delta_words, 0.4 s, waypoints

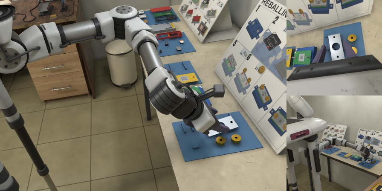R 165 533 548, 65 69 32, 29 16 -94, 55. Base. Camera 574, -6 61 79, 100 9 0

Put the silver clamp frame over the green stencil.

R right 6 down 19 away 2 tipnear 1 B500500500
